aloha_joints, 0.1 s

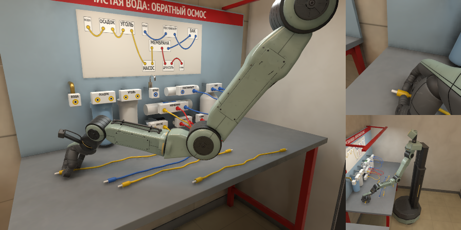R joints -30 27 73 -15 -57 65, 722 355 -2, 16 46 -88, 93 -37 -2, 1, tips 22 40 127, 25 68 129, 8 52 85, -13 49 76. Torso joints 605. Base. Camera -41 609 396, 64 -73 -24, -76 -65 -1
[-0.522, 0.469, 1.268, -0.261, -1.002, 1.131, 0.01, 0.022, 0.040, 0.127, 0.025, 0.068, 0.129, 0.008, 0.052, 0.085, -0.013, 0.049, 0.076, 0.605, 0.000, 0.000, 0.000]

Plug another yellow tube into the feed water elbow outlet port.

[-0.507, 0.424, 1.361, -0.196, -0.970, 1.138, 0.00, 0.023, 0.048, 0.124, 0.026, 0.060, 0.126, 0.008, 0.052, 0.081, -0.013, 0.049, 0.073, 0.605, 0.000, 0.000, 0.000]
